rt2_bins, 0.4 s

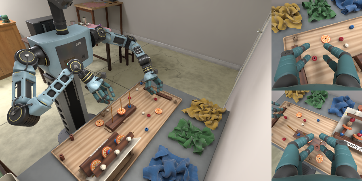R 463 -76 202, 59 29 -75, 44 -90 0, 12, tips 19 -14 131, 19 14 131, -19 15 132, -19 -14 131. L 564 243 92, 68 -26 -68, -35 -94 0, 33, tips 19 25 131, 19 -25 131, -19 -25 131, -19 25 131. Base. Camera 910 -486 736, -45 64 -63, 81 59 2

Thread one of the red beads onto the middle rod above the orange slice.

0 141 197 137 128 128 113 230 128 128 128 128 128 128 128 128 127 128 129 128 131 133 116 128 128 129 178 128 128 128 128 128 128 128 128 128 128 128 128 128 128 128
